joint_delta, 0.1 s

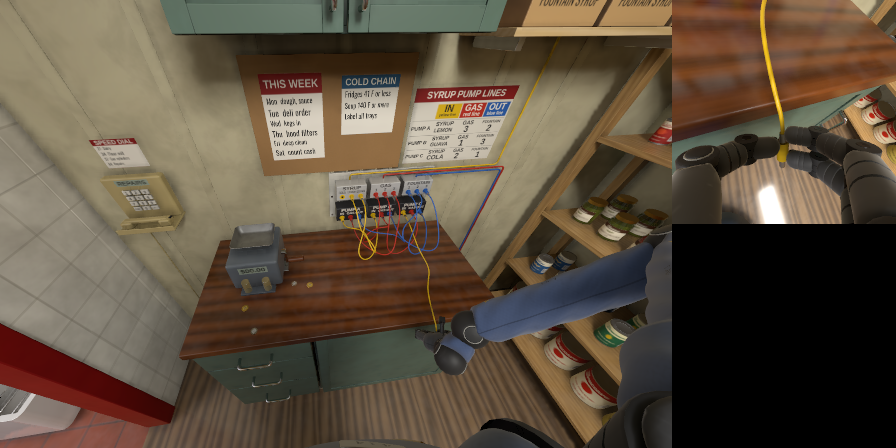R joints 75 63 -137 132 -30 -81 -117, 448 -435 866, 51 -35 -79, -40 -90 15, 6, tips 0 -16 158, 15 10 160, -15 14 160. Torso joints 901. Base. Camera 139 -20 1726, 75 -10 -65, -13 -99 0

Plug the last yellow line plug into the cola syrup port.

R500500500500500500500494t500518489i500484491m500484492 B500500500
